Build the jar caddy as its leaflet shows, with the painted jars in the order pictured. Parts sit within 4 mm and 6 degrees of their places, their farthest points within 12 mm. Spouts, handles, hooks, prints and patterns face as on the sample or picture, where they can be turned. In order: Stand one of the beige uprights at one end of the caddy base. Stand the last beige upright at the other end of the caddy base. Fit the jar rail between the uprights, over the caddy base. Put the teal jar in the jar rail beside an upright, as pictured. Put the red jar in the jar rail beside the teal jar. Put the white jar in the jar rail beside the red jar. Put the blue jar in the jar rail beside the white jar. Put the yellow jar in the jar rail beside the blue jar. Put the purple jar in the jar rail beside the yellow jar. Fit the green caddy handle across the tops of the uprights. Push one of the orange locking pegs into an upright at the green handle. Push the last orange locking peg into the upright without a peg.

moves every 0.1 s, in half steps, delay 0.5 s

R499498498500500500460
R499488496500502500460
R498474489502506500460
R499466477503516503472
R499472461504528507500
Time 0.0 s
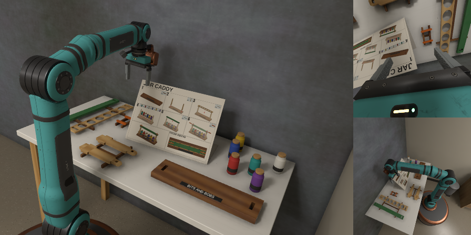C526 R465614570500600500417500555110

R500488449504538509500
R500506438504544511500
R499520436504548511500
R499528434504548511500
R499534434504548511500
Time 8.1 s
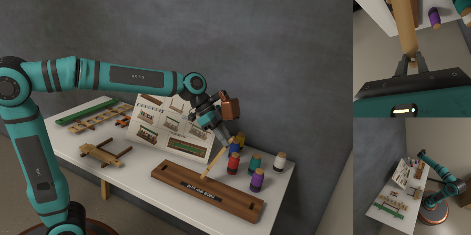C526 R561619452565565461552499585023

R536528478
R515524489496500493500
hold
hold
hold
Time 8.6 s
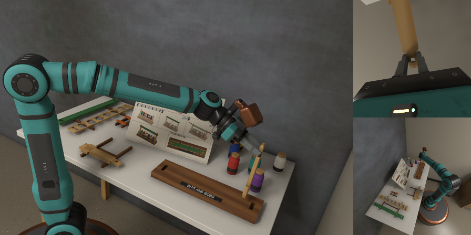C526 R581618439578542454552499586023

R498498500
hold
R496502499
R495510497498500500500
R495518497
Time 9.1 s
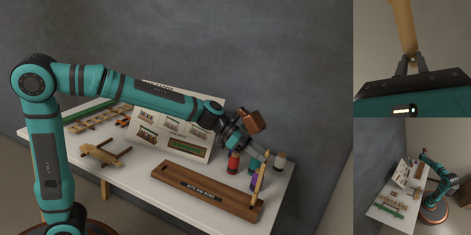C526 R584622437579538452552500586023

R494522499
R496524499
R496526499
R499528498
hold
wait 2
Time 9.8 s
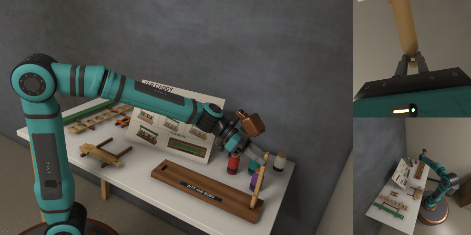C526 R584625437579537452552500586023

R503536495
R503546495
R503556495
R506564493
R508566492
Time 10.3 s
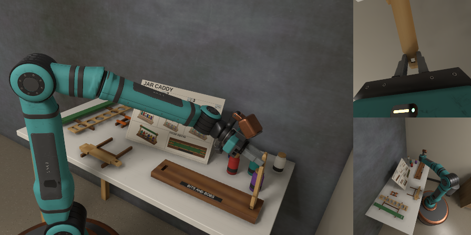C526 R583625438581534452551500586023

R505502497500500500500
R505502497
hold
hold
hold
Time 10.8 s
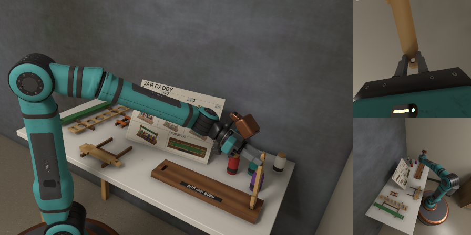C526 R582625438582530451551500586023

R503500497501500502500
R505496495503500505500
R505494495505500505500
R503492495505500505500
hold
R499492498
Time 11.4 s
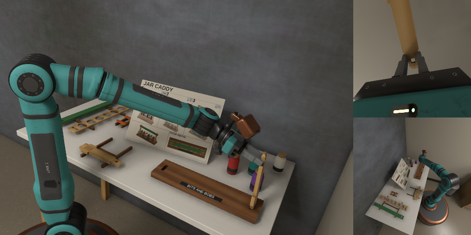C526 R582625438582531451551500586023

hold
hold
hold
hold
hold
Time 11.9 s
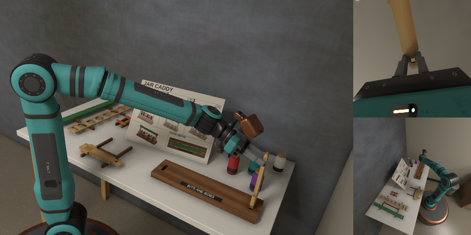C526 R584625437581535452551500586023

R496496499
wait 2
R494498499500502500500
hold
R494504499
R494508499
R496512499
R496514499
R498514500
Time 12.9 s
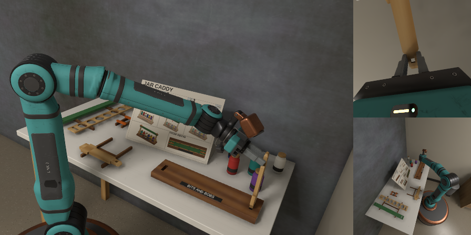C526 R583624437581535452551500586023

R498518500500500500500
hold
hold
hold
hold
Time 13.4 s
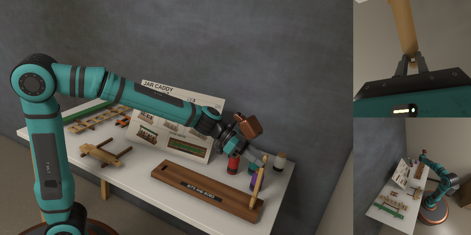C526 R583626437580534451552500585023

R500520498
R500530498
R500536498
R500538498
R499532498
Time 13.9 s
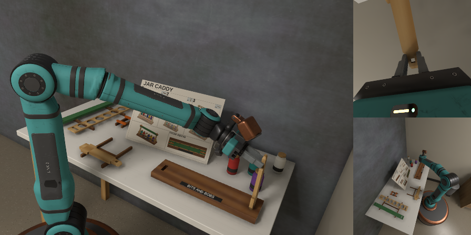C526 R583627437581533451552500586023

R499522498
R499510496
R501502496
hold
R499500498
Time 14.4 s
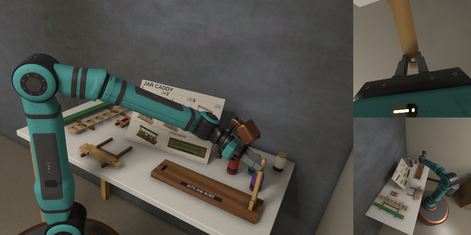C526 R583631437581532451552500586023

hold
hold
R498496500500500500500
hold
hold
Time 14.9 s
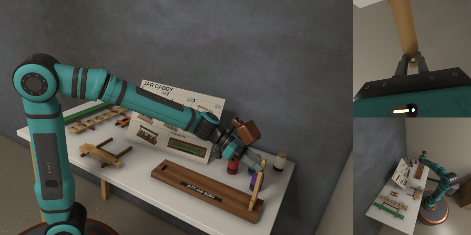C526 R583631437581534451552500585023

hold
R496498499500500498521
hold
R496498499
R498496500500500500500
R496496499
R486490505
R472480514
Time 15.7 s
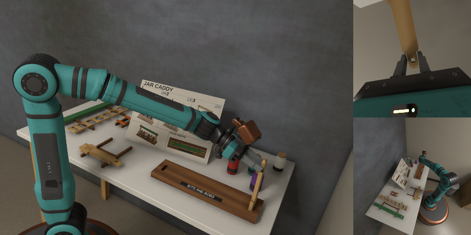C526 R583631437581534451552500585044

R450464527501500502500
R431452539503500505504
R408454548507500512500
R389468551514500520500
R378486553520500529500
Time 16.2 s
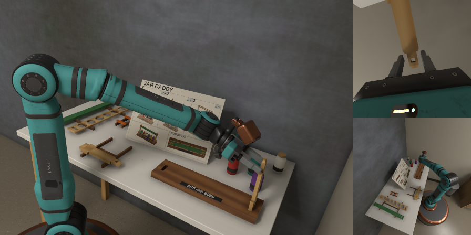C526 R582630437581534451552500585044

R372500554524500537500
R372510552525500541500
R372518552527500541500
R375522550527500541500
R375526548527500541500
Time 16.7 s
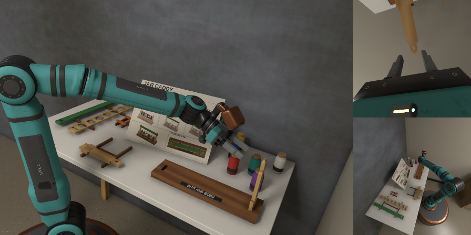C526 R563622447577544453552499585048

R375528548527500543500
R375530548527500543500
R375532548529500544500
R375534548529500544500
R373536548527500543500
